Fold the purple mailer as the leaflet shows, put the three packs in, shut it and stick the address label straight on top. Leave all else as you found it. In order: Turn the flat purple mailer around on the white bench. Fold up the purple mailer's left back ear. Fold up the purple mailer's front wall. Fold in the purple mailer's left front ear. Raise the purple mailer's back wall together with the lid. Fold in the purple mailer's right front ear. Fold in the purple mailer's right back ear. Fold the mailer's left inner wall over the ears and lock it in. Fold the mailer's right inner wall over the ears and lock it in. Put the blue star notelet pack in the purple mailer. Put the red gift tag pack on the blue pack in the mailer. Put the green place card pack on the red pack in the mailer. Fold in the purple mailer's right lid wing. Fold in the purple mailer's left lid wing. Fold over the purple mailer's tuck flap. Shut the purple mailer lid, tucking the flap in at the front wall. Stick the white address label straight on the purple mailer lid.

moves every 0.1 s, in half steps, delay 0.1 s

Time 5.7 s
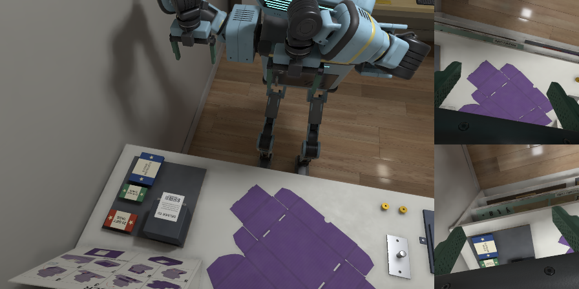C557 R469665440500600500597500476110e440640506 L538658397500600500597500475110e606640402

B500516499
hold
hold
hold
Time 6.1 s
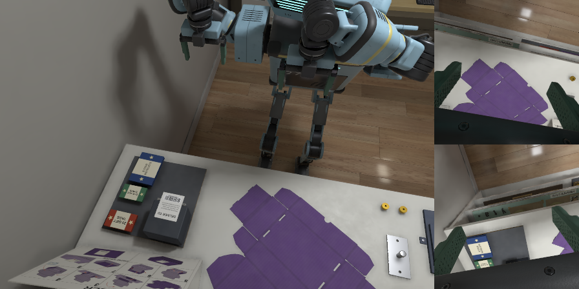C557 R475665439500600500597500476110e447639505 L544658396499600500597500475110e613639400

hold
hold
hold
hold
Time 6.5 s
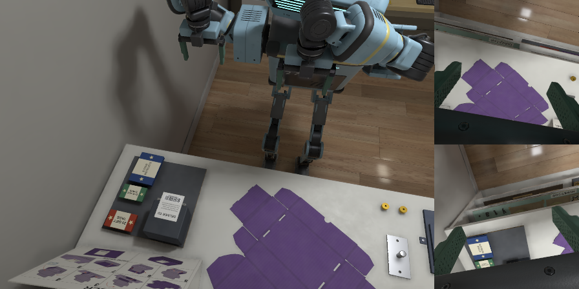C557 R474665439500600500597500476110e447639505 L543658396500600500597500475110e612640400

hold
hold
R498500501
R493502499497504499500
R486504499495508496500
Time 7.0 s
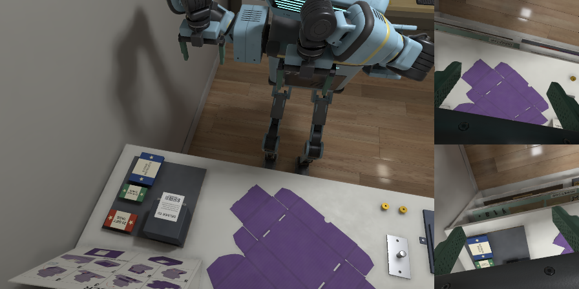C557 R474665439500600500597500476110e447640505 L543658396500600500597500475110e612639400

R478504501494512494500e492516515
R470506500492516493500e491520521
R465510498489518492500e486528521
R460514497488522491500e482538521
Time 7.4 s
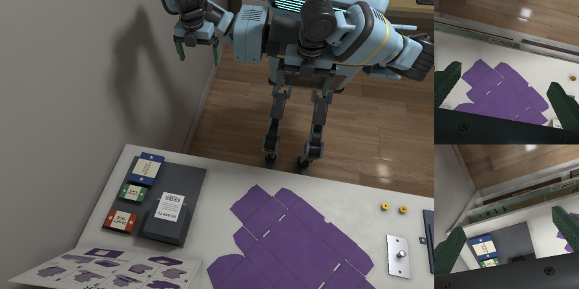C557 R469666439504600495595495468110e445643508 L543658396500600500597500475110e612640400

R452520496489524488500e480546522
R450524495488526486500e479552520
R451528493488528486500e478558519
R452534487489528483500e477564512
